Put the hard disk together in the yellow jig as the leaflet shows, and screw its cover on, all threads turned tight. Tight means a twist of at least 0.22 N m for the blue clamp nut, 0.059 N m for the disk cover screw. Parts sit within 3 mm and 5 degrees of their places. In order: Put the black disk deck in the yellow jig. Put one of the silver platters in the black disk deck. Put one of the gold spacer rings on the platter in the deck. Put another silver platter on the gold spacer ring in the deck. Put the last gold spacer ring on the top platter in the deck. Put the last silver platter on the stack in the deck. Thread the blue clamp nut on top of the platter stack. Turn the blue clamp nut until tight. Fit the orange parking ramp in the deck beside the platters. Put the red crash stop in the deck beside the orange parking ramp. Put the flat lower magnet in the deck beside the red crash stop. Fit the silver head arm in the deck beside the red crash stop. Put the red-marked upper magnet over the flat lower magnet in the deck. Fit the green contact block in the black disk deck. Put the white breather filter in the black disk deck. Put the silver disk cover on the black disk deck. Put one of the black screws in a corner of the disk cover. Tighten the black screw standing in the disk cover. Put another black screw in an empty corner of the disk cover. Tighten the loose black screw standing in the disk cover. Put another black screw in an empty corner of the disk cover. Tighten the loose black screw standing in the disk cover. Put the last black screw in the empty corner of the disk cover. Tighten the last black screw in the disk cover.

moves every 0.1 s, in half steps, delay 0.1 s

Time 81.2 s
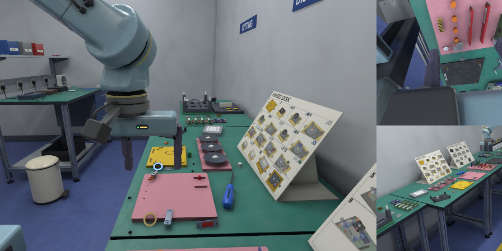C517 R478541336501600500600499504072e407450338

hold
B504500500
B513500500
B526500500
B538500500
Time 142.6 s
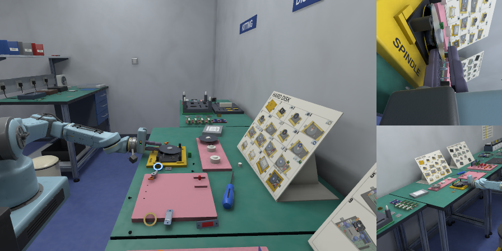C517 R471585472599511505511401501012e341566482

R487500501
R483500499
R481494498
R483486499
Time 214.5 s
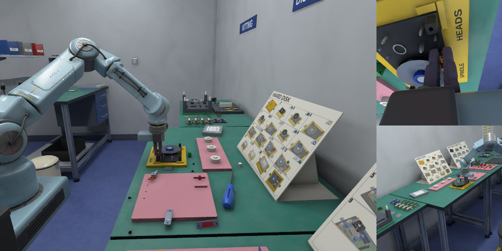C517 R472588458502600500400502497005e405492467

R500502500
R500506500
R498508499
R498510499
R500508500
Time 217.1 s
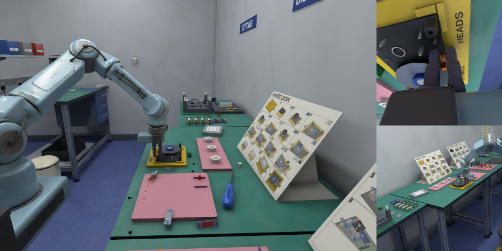C517 R473589458502600500400502496010e404493468

R498500499500500500490
hold
hold
hold
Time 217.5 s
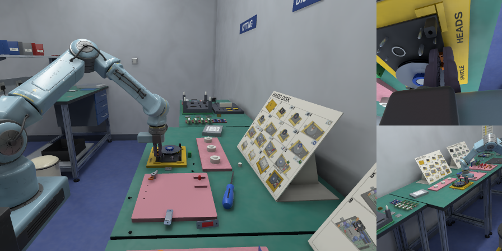C517 R472589458502600500400502497006e404493468

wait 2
R500504500
R500508500
R500512500
R500514500
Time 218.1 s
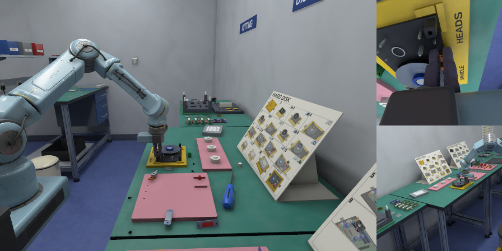C517 R472590458502600501400502497005e404493468

R500516500
hold
hold
R500508500497500501510
R502502501497500501505
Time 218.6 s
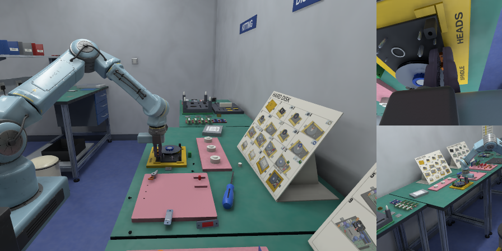C517 R472590458502600501400502497005e405493468

hold
hold
hold
R501480498
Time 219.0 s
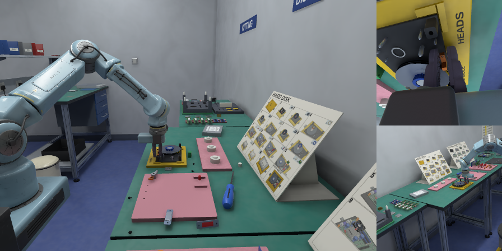C517 R473590458502600500400502497011e405493468

R503462497500500500512
R514458484
R532464468500496500500
R552466447502494501500
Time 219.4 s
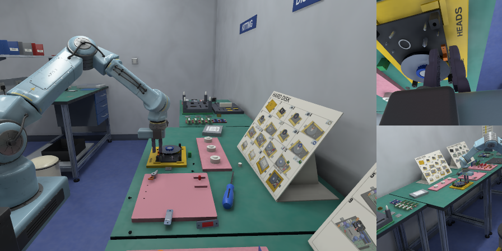C517 R474584457502600500400502497019e404490465

R568468432502492501500
R580474420500490500500
R581484418501490498500
R582498414501490498500
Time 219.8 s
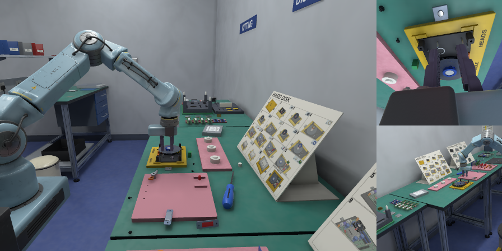C517 R488577443501600500400502490023e417486457

R581512416500490500500
R581524418500490500500
R574530423501490498500
R557528440
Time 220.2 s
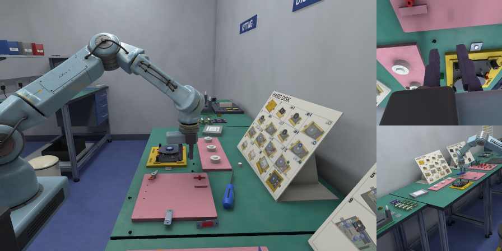C517 R503578427501600500401502484023e435491445

R539524461500496500500
R520516480
R506506492
hold
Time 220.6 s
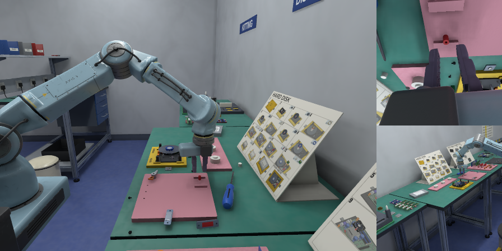C517 R515584415501600501402501479023e445496439

hold
R496512498498500499493
R491522496
R493524497
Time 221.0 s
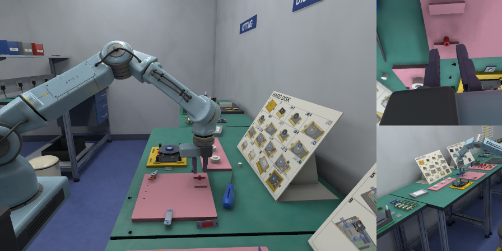C517 R515584415502600500402502479023e445497439

R496520498499500502496
R497512501
R497504501
hold
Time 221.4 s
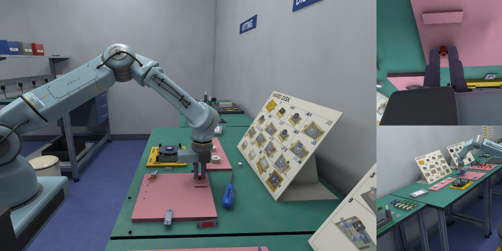C517 R513589415501600499402501479012e446499440

hold
R500500500500500500488
hold
hold
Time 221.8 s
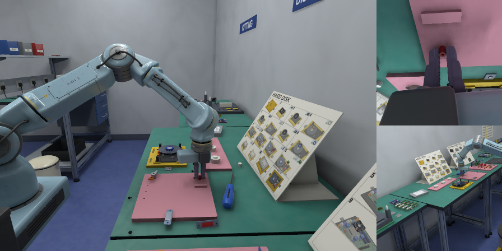C517 R513589414501600499402501479009e446498440

hold
hold
hold
R500484500
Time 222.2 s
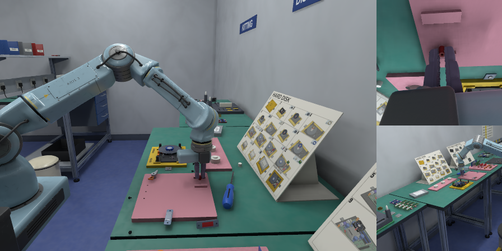C517 R513589414501600499402501479008e446498440

R499468502
R489462510
R477462522498498499500
R458460540498494499500e449466530
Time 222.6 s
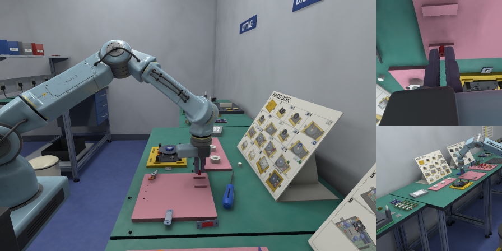C517 R512584415501600500402501479008e443495440

R442462557500492500500
R429468571500492500500
R422478577499490502500
R417492579499488502500
